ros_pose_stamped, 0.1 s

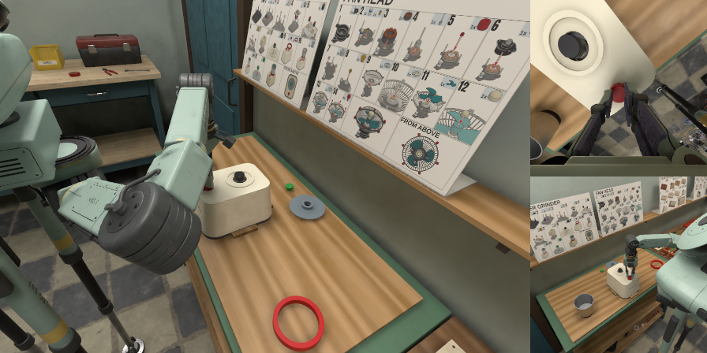R 516 4 178, 0 1 -100, -68 -74 0, 19. Base. Camera 365 -591 615, 40 71 -58, 88 -47 3
pose: {position: {x: 0.5161, y: 0.0036, z: 0.1781}, orientation: {x: -0.932, y: 0.362, z: 0.003, w: 0.002}}
gripper: {position: 0.0187}
base: {forward: 0.0000, left: 0.0000, turn_left: 0.000}

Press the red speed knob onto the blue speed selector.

pose: {position: {x: 0.5161, y: 0.0036, z: 0.1715}, orientation: {x: -0.932, y: 0.362, z: 0.003, w: 0.002}}
base: {forward: 0.0000, left: -0.0001, turn_left: 0.000}
